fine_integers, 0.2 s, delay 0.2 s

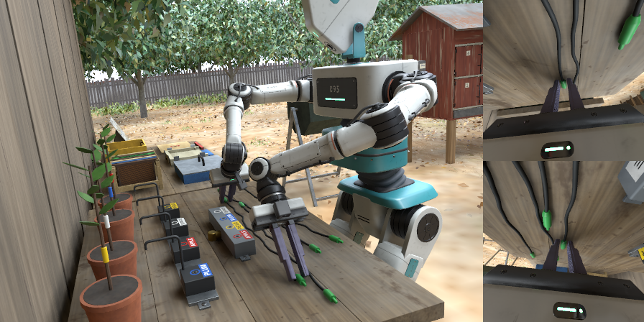R 470 -232 818, -8 -64 -76, 99 -13 0, 20. L 540 356 817, 8 64 -76, -99 12 0, 20. Base. Camera 944 1036 1266, -39 -89 -23, -91 42 -9
47015,-23179,81753,19411,17105,-7130,2039,54010,35556,81691,-16877,19093,6168,1954,0,0,0

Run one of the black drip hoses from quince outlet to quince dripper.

47007,-23194,81741,19444,17140,-7090,39,53979,35558,81679,-16785,19157,6134,0,-24,-1,1
